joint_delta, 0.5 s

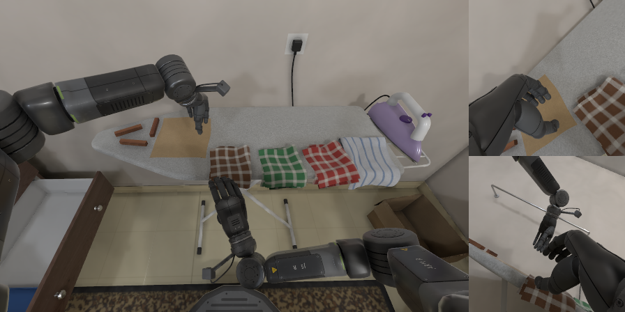R joints 38 22 -102 100 -82 -78 113, 387 56 919, 88 38 -30, 27 12 96, 42, tips 15 18 125, 21 75 126, 4 75 126, -13 75 122, -27 77 109. L joints 90 29 -93 85 64 -67 56, 578 102 1004, -9 1 -100, -99 11 10, 41, tips 15 -19 125, 21 -75 126, 4 -75 126, -13 -76 122, -27 -77 109. Torso joints 345. Base. Head 0 49. Camera 75 0 1439, 65 0 -76, 0 -100 0

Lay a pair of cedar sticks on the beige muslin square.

R501512509537520504465499t500500500i500500500m500500500r500500500l500500500 L503558501582443519531501t500500500i500500500m500499500r500500500l500500500 E500500
